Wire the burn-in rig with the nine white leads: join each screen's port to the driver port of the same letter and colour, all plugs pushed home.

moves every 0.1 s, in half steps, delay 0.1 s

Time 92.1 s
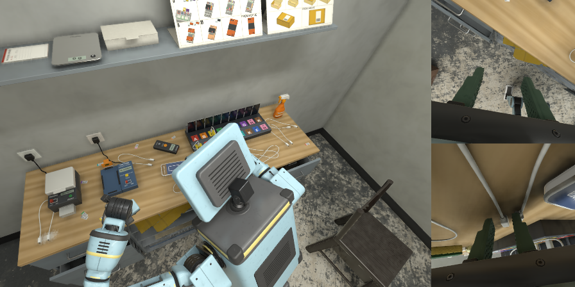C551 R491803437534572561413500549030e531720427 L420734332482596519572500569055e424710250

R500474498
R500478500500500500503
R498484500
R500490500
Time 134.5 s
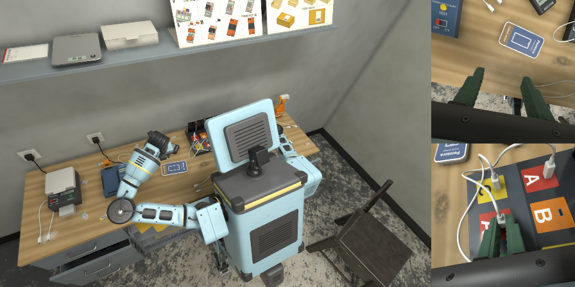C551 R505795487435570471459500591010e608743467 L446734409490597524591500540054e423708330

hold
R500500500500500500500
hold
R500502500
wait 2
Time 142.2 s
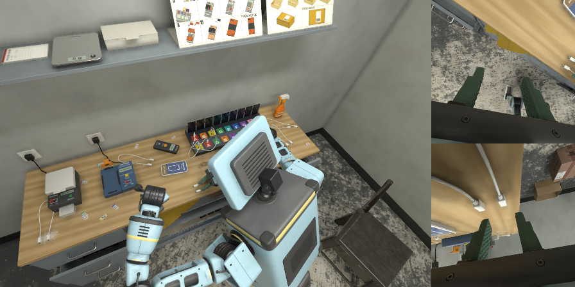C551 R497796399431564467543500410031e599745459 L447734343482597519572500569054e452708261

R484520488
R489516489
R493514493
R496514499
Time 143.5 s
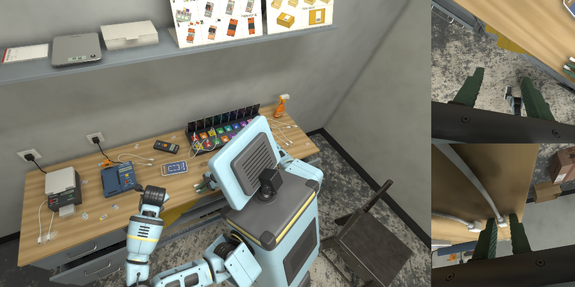C551 R493805396431564466544500410019e594751456 L447734343482597519572500569054e452708261

hold
hold
hold
hold
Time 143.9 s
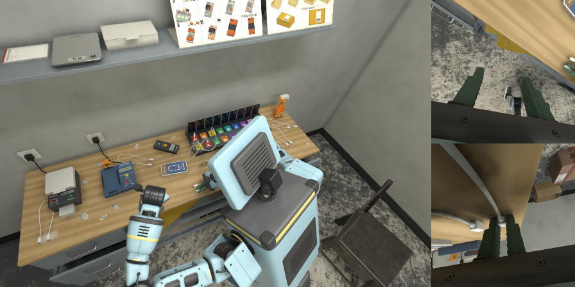C551 R493805397431564467544500410010e594751456 L447734343482597519572500569054e452708261

hold
R502500498500498498500
R502490498
R502470498500500498500
R500450502498504498500
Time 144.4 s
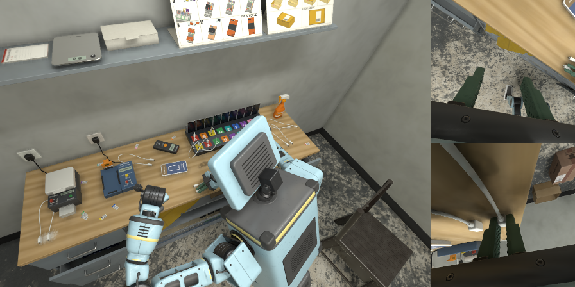C551 R493804397432565466544500410010e594750456 L447734343482597519572500569054e452708261

R501434506491508495500
R503426510489510491500e503448512
R504426514484516486500e505444511
R506430515480520482500e507452509
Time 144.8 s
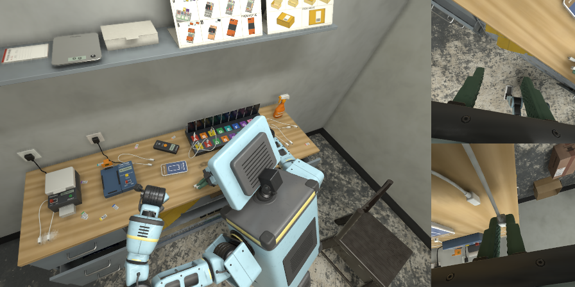C551 R494791398432565466539493408010e595742458 L447734343482597519572500569054e452708261

R506432517478522483500e509460507
R506432519478524483500e511462507
R506432519477526481500e506462503
R506436519477524481500e508464503
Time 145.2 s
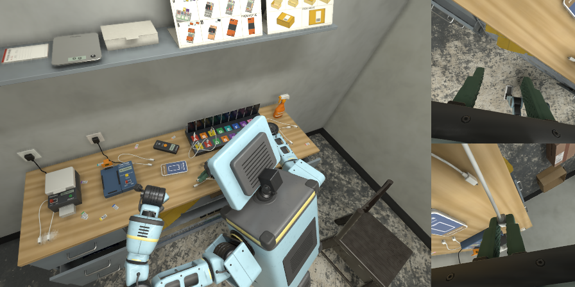C551 R495775402435569466521474406010e597732460 L447734343482597519572500569054e452708261

R505434522478524483500
R504434520480526482500
R506434519479526480500
R506434519479526480500
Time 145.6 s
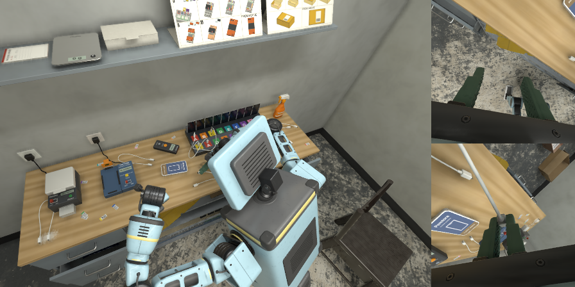C551 R496761406439572467499457410010e598725461 L447734343482597519572500569054e452708261

R506434519480526482500
R506434519480526482500
R506434519479528480500e501458496
R506434519481528480500e499456492
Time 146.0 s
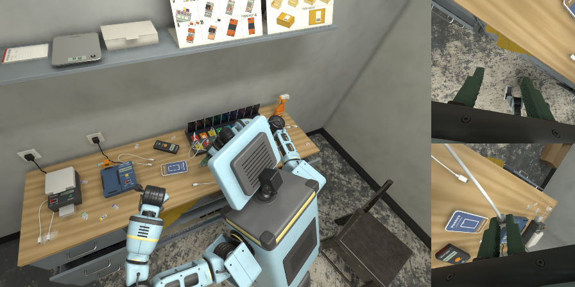C551 R498747411443575467474445420010e599717460 L447734343482597519572500569054e452708261

R504434520482526482500e501458492
R504436520482526482500e501462492
R506434519482528482500
R506432519482530482500
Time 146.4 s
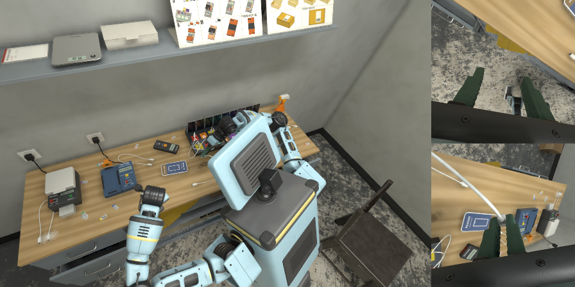C551 R499733415447578467451440437010e599708459 L447734343482597519572500569054e452709261

R506436519484530482500
R506436519484528482500
R506434519484528482500
R506434519484528482500
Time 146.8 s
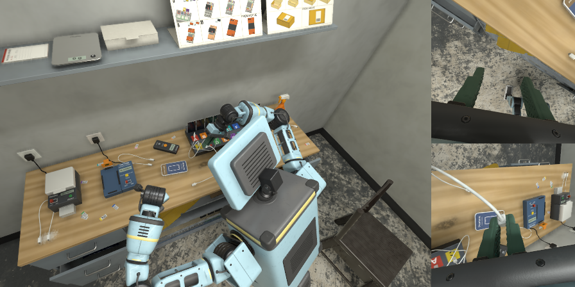C551 R501718419450581468431441458010e598700456 L447734343482597519572500569054e452708261

R506434519484530482500 L502500502
R506434519484530482500 L505502505500502500503
R506438519486530482500 L518506516502506500500
R510442519486530482500 L532510528502508500500
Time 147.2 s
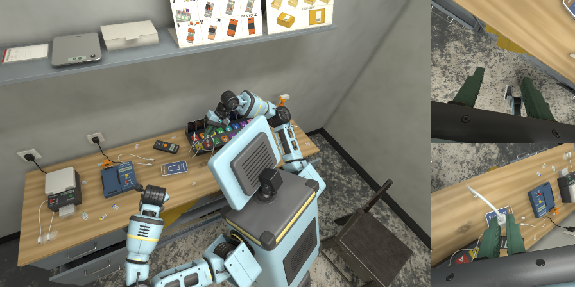C551 R502703424454583468416448483010e596692452 L448734344482597519573500569057e452708261

R515450520486528484500 L548516544504512500500
R519458522486528484500 L562520561506518501504
R525468523488530483500 L573524569506522501500e489480554
R529474523488528483500 L578526573506522501500e490476562
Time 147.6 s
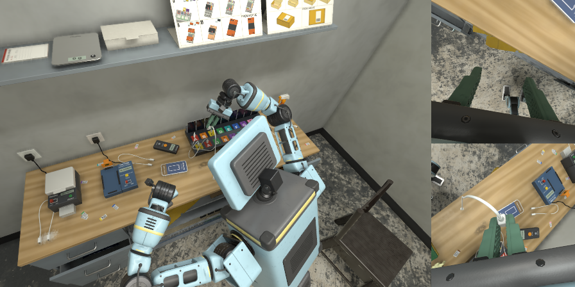C551 R505692428459585469409459508010e594685447 L458737353484596524579498561061e450706268

R531480522488528483500 L580524573508522501500
R531482522488528483500 L578526573508522501505
R531482522490528485500 L578526575508522501500
R533482522490528485500 L578526573508522501500e502482584
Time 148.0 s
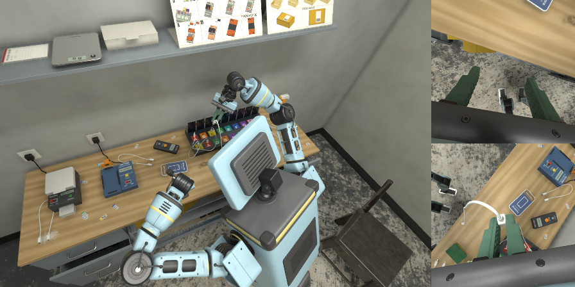C551 R512687433463588469409472531010e597682446 L475743369487594531588497547066e448702284

R533482522490528483500 L578526573508522503500
R533480522490528483500 L578524573511522505505
R531480520490528485500 L578524575510522503500
R531482520490528485500 L576524573508520503500e522496594
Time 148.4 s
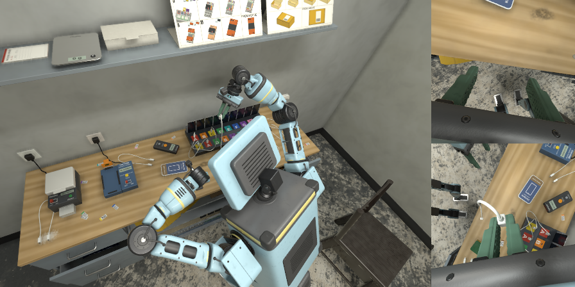C551 R519683438467589470416486552010e600679445 L493749385491592538595496532071e450699304

R529484521492526487500 L578526575509520505500e530496597
R524486517493522489500 L576524573511520505504e533502591
R518490512495516491500 L568522564509518505500e534504580
R509494507497510494500 L557518553509516505500
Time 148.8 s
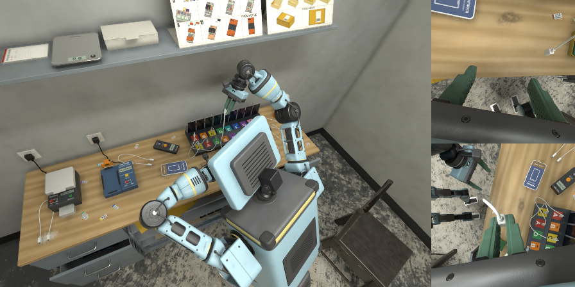C551 R525679442469590470427498568010e601677443 L510754401494589545599498516075e456699325

L541514539506512503500
L525510525504508501500
L512504513
hold
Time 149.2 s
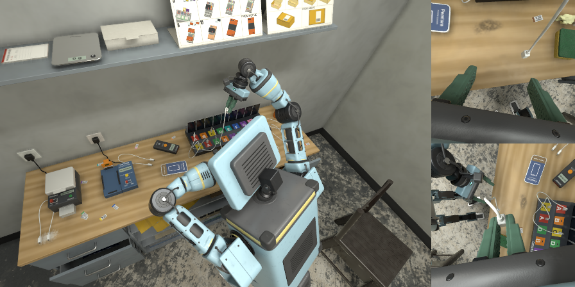C551 R527678443470591471430500572010e602676443 L520757410496587550600500507075e462701336

hold
hold
hold
hold
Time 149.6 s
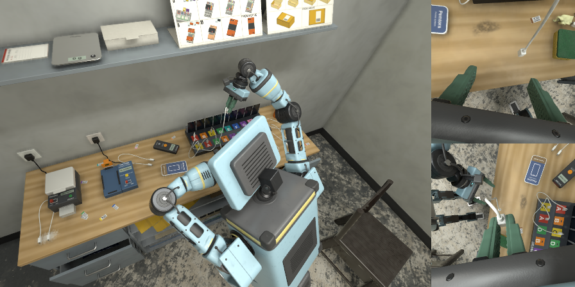C551 R527678443470591471430500571010e602676443 L520757411497587550600500507075e462701336

hold
hold
hold
hold
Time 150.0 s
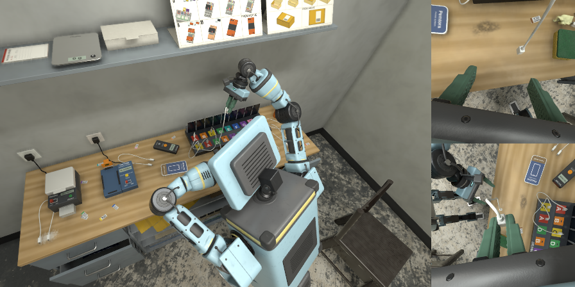C551 R527678443470591471430500571010e602676443 L520757411497587550600500507075e462701336

hold
hold
hold
hold
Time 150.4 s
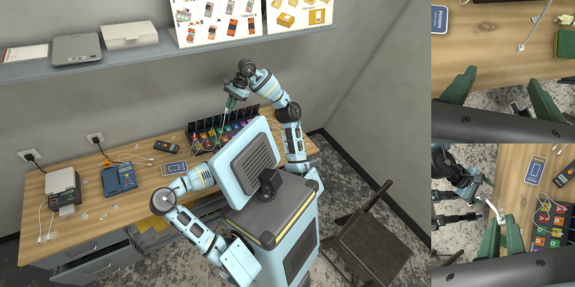C551 R527678443470591471430500571010e602676443 L520757411497587550600500507075e462701336

hold
hold
hold
hold
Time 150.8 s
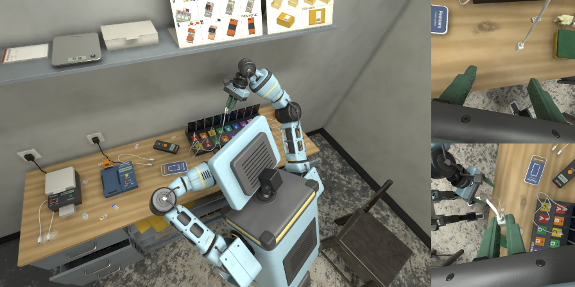C551 R527678443470591471430500571010e602676443 L520757411497587550600500507075e462701336

hold
hold
L500500500500502500500
L499502504498508500500
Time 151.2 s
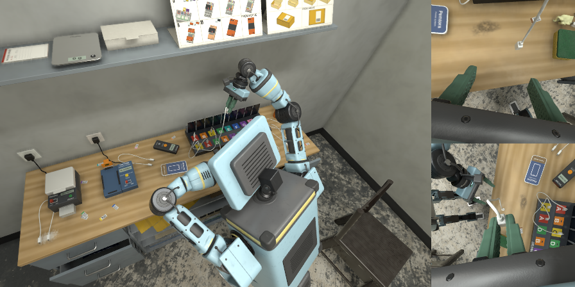C551 R527678443470591471430500571010e602676443 L520757411497587550600500507075e462701336

L499508508496518500500
L498514516494534501500
L497518521492548501497
R500500500 L495520525494554499500e485534496
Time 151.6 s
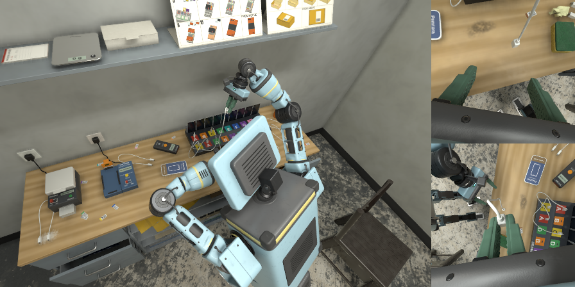C551 R527678443470591471430500571010e602676443 L520759412503588547600501492075e461704336

L495522525498558496500e490538501
L495522525500560496500
L495522527503560496497
L495524527507560495500
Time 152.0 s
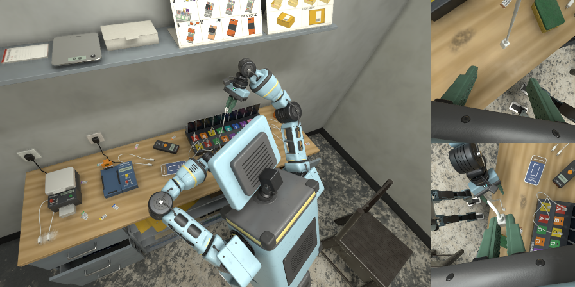C551 R527678443470591471430500571010e602676443 L519764418524589539587498451072e458712336

L495522527509560495500
L495520525513556492500
L497518521513550492500
L496514517511538495500e507532511
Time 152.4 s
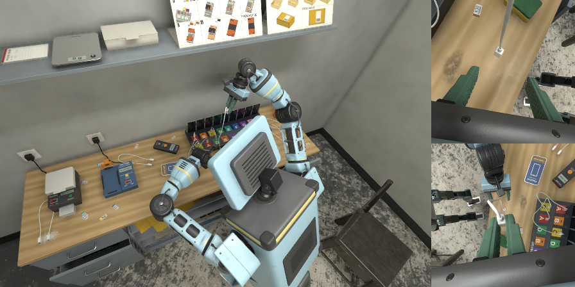C551 R527678443470591471430500571010e602676443 L518769424543585530558499419069e459725339

L498508512509526495500e507518511
L499506504
L500502500502504500500
hold
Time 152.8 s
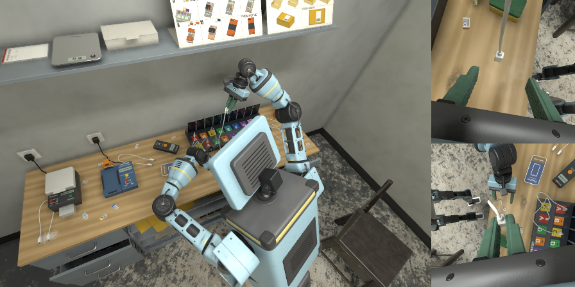C551 R527678443470591471430500571010e602676443 L517771426552582525540502408069e460731341

hold
L503506506500500500493
L507512511500502500480
L512522517502504502500
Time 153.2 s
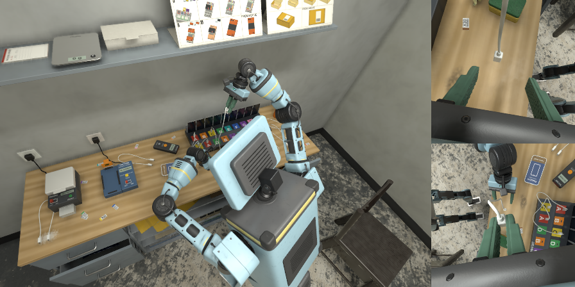C551 R527678443470591471430500571010e602676443 L518771427552582525539503408067e460731342

L515528522502504502486
L517526522502504502500
L520520518502504502491
L522512513
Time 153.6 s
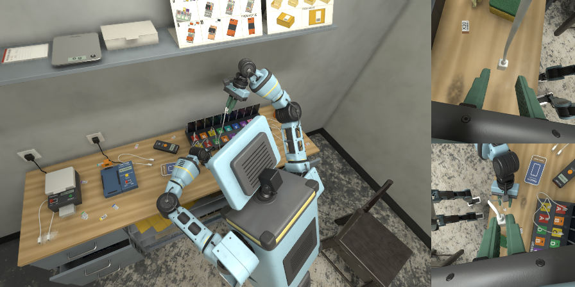C551 R527678443470591471430500571010e602676443 L521777431552582524536504407038e464734346

L521506509500500500497
L517502506
L511500505
hold
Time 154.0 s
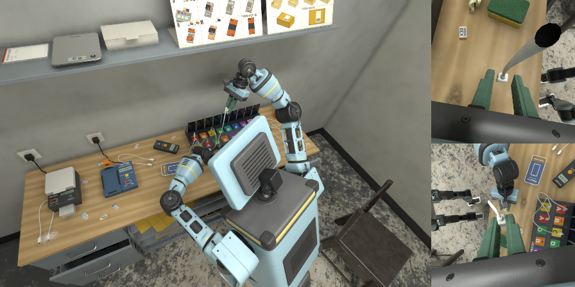C551 R527678443470591471430500571010e602676443 L525778433552582524535505407026e467735349

hold
L500500500502500500492
hold
hold
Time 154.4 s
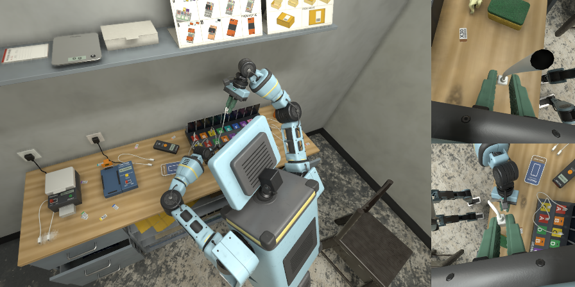C551 R527678443470591471430500571010e602676443 L526778433552582524536505407018e467735349

L500500500498500500482
hold
hold
hold
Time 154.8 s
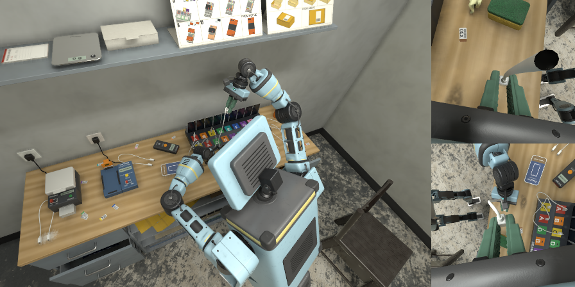C551 R527678443470591471430500571010e602676443 L526778433552582524536505407012e467735349

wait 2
B501499498
B503494492
B506487484
B509481476
L504502503500500500500 B511476469
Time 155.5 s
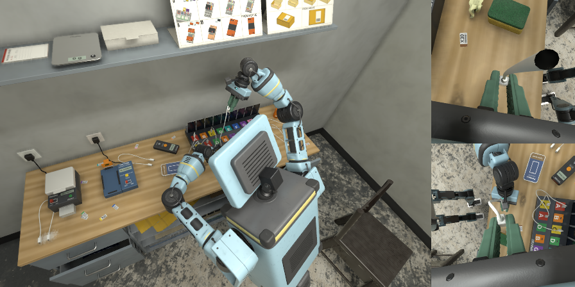C551 R530678446470591472432500573010e606676445 L529778437553582523533505406012e469735355

B513471464
L500500500 B514468459
B515466457
B515465456
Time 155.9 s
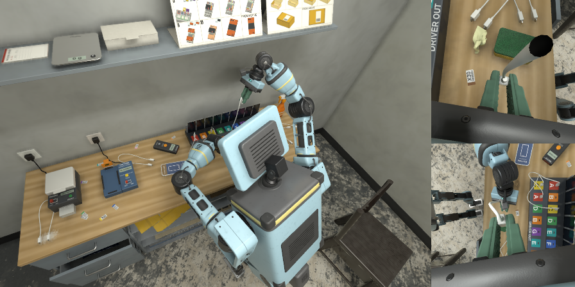C551 R549678464467591475440500580010e624676455 L547778455555582517523505403012e478735379

B515465456
B514467458
B513471462
B511475468
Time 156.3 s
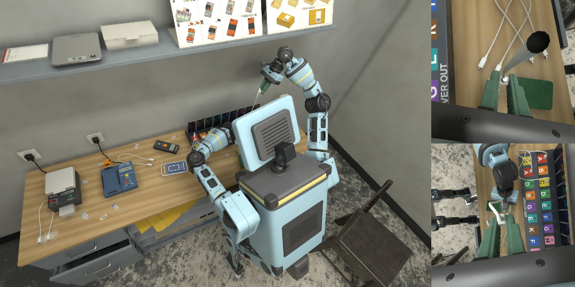C551 R575678483463591479451500587010e648676463 L572778474557582510510505401012e493735408

B509480475
B506486482
B504492489
hold
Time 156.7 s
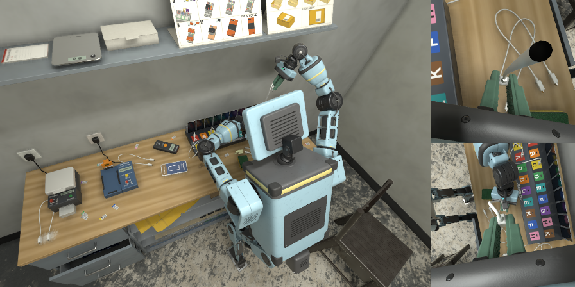C551 R592678493462591482458500591010e663676467 L588778484557582505502505400012e504735424

hold
hold
hold
hold
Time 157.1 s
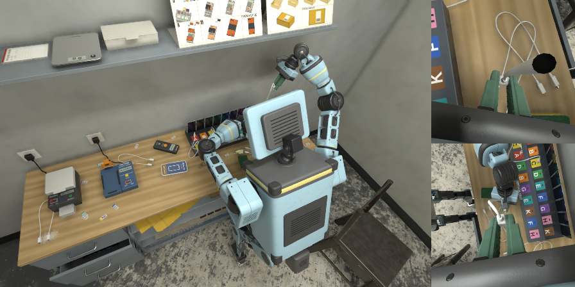C551 R593678493462591483459500591010e664676467 L589778484557582505501505400012e505735426

hold
hold
hold
R496502500 L490498503498494502500
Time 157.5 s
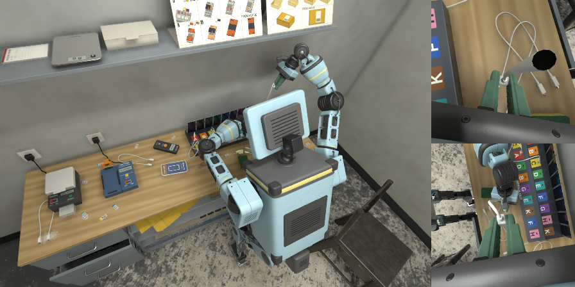C551 R593678493462591483459500591010e664676467 L589778484557582505501505400012e505735426

R492508503 L476498505495486507500
R485514506 L457494509491474511500
R479518507 L441492513490462513500
R473522509500502502500 L426490519490450515500
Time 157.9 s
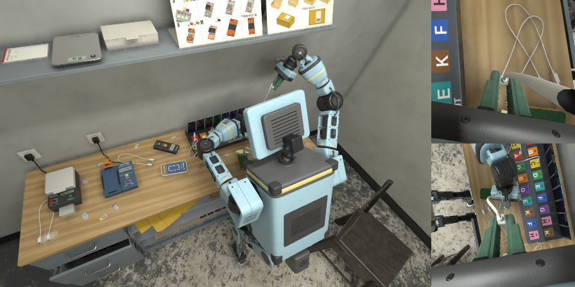C551 R591680494462591483459500591010e663677468 L583777486551585509516501401012e503733425

R469524510502502502500 L414490521490444517500e469454482
R469526510 L412488521492442517500e469452478
R467528510 L412488521494440515500e473460479
R467528512500500502500 L412490521498438512500e475464479
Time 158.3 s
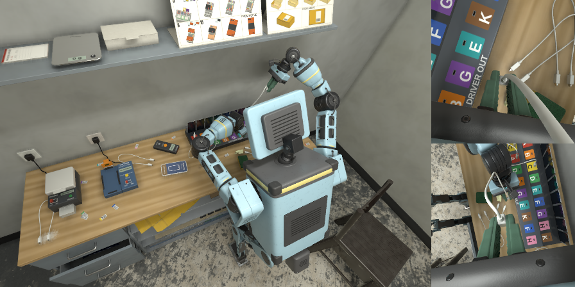C551 R584686496461591484460499591010e660678469 L564775490534592522555499417012e496724421

R469528512 L410488523501438510500
R469526510502502502500 L415488527503438508500
R467526510 L421492532507438507500
R467526512 L431494545511438505500
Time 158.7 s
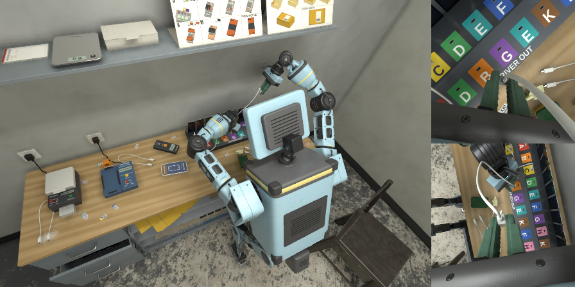C551 R577692498460590485460498592010e656681471 L545773496515593534587504451012e491717416

R467528512500500502500 L441498558512438502500e518490512
R467528512 L452508568516440500500e531492522
R469528512 L461514573520440500500e538506528
R469526510502502502500 L468526566524442499500
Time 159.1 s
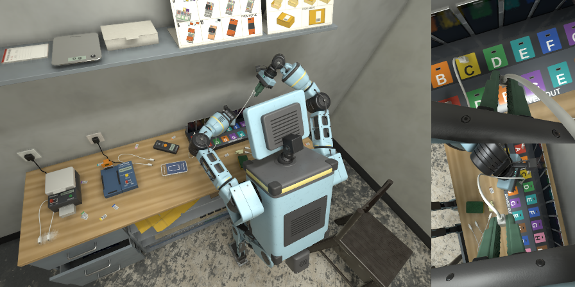C551 R570698501459590485460498592010e651684472 L533773509495589546600508496012e494715418

R469528510 L475542558524446497500
R467528510 L481552543522458495500
R467526512500500502500 L487556528518468496500
R471524510 L492548515512480497500
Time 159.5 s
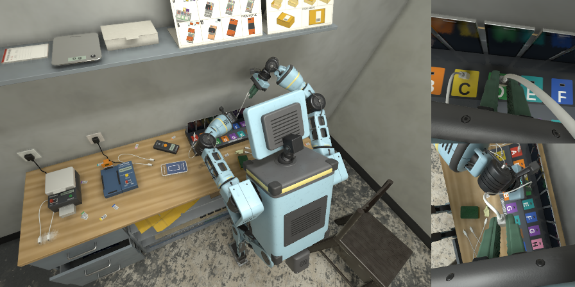C551 R563704503459590486461497592010e646686473 L528782521479581555594503533012e502722424

R477518507 L499538508508490499500
R485512506 L500524502504496500500e504508501
R490510503 L502516500
L500506500
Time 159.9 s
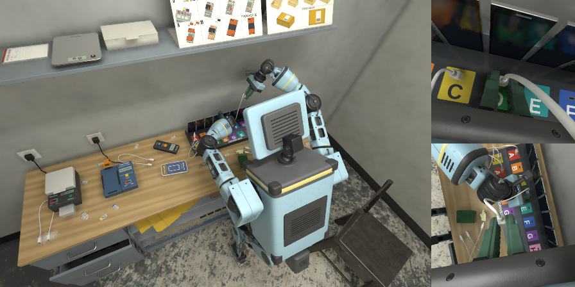C551 R559708505458590486461496592010e642688474 L527789522475578557592500540012e504727426

hold
R500498500
hold
hold
R500500500 L496502502496500499500
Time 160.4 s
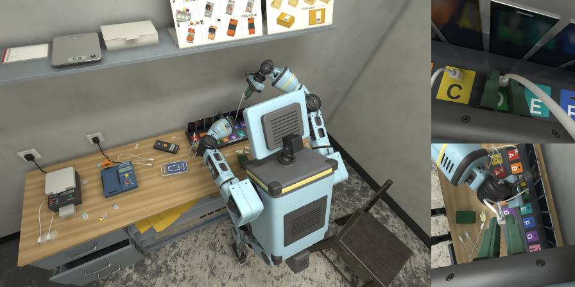C551 R558708505458590486461496592010e641688474 L527790522475578557592500540012e504727426

L494504503491500495500
L496510502
L500514500
L503510494
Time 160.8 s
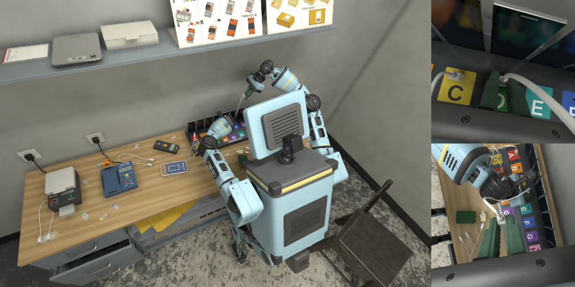C551 R558708505458590486461496592010e641688474 L526791523477581554592499540012e505728426

L505506491498500500500
L505506495
L506508501
L506508503
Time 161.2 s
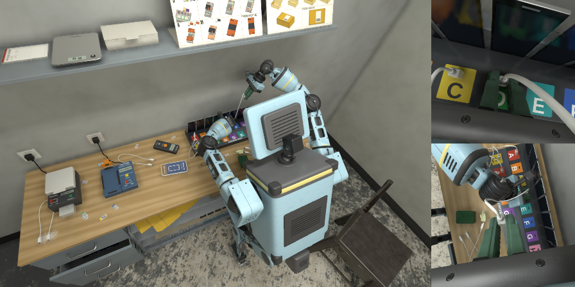C551 R558708505458590486461496592010e641689474 L527792522477581554592500540012e505728426

L507510505
L500518502
L494526499
L494540499
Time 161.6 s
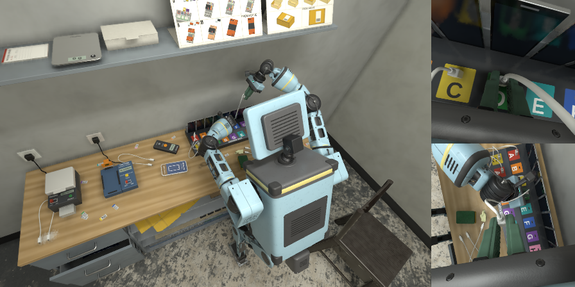C551 R558708505458590486461496592010e641688474 L527792522476581553592501540012e506729426

L498554498
L498556498
R497504508500500500500
hold
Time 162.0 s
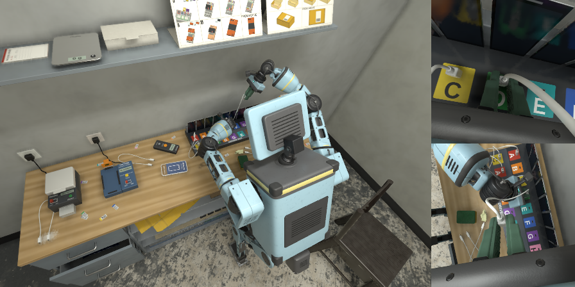C551 R559708504458590486461496592010e641689474 L527793522476579556592499540012e505730426

R497502506
L496542500
L498524500e506502503
L500504500
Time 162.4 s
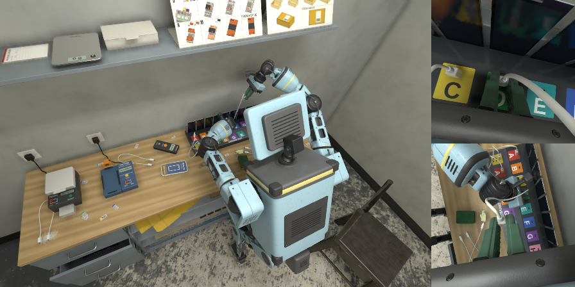C551 R559708504458590487461495592010e642689474 L527793522476580556592500540012e505730426

L500498500
hold
hold
hold
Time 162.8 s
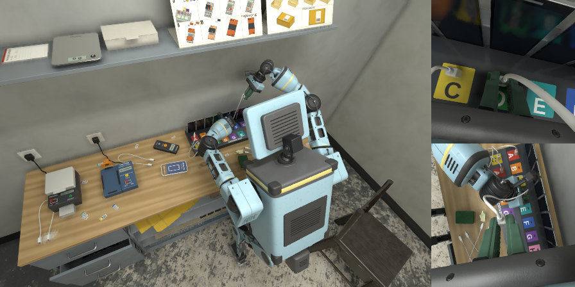C551 R558708505458590486461496592010e641689474 L527793522477581554592500540012e505729426

L500498498500500500510
L500498498500500500507
hold
hold
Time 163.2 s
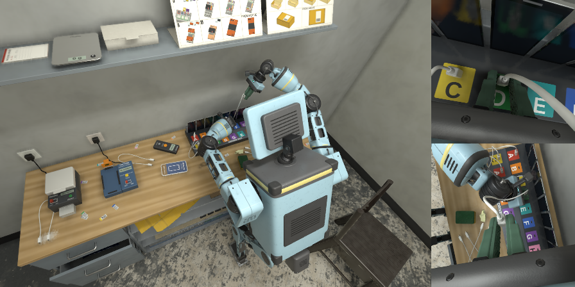C551 R558708505458590486461496592010e641689474 L527793522477581554592500540019e505729426

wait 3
L502496498500500500504
L503488494500500500507
L508470483
L511454472
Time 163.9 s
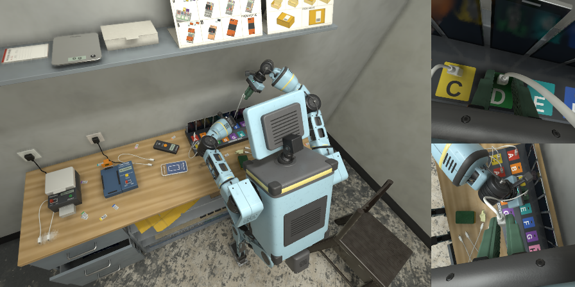C551 R558708505458590486461496592010e641689474 L527792521477581554592500540026e505728426

L511436460e471454481
L509428446e467444476
L500428434e455444463
R496502500 L487436425e446452454
